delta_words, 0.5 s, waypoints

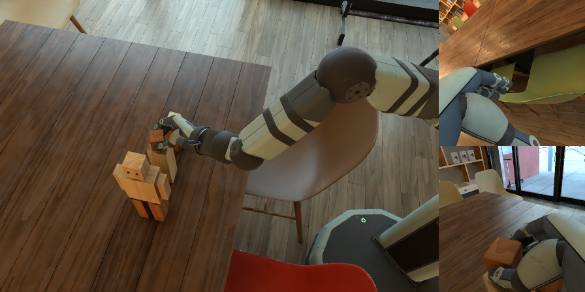R -143 696 444, -82 56 -10, -15 -4 99, 28, tips 12 18 104, 16 58 105, 3 58 105, -11 58 103. L 326 586 -340, 0 100 0, 85 0 53, 81, tips 13 10 103, 18 -89 104, 3 -89 105, -11 -90 102. Camera 901, 1 85 52, 100 -1 0

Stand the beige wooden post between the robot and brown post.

R right 0 tipaway 0 open 3t500498500i500501500m500501500r500501500 L right 0
